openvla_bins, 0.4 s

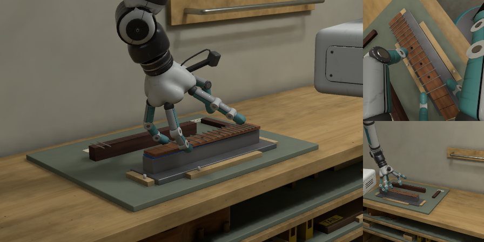R 19 11 1207, 40 75 53, -65 64 -41, 101, tips 0 -59 147, 113 -37 129, 35 48 147, -34 48 147, -113 -37 129. Base. Camera 415, -2 -97 -26

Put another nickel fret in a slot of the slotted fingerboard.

128 128 128 128 128 128 177 128 126 128 128 128 128 129 130 128 126 130 128 128 128 128 128 128 128
